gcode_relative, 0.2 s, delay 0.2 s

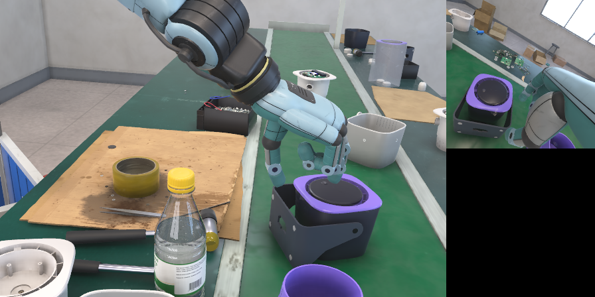R 664 468 164, -6 19 -98, 62 77 11, 39, tips 18 17 148, 18 95 149, 7 52 88, -12 48 78, -25 46 71. Camera 1038 7 448, -71 58 -40, 62 79 5

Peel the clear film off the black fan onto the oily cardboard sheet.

G91 G1 X0.0 Y-0.5 Z-1.1 A1.3 B0.0 C1.6 S38.6
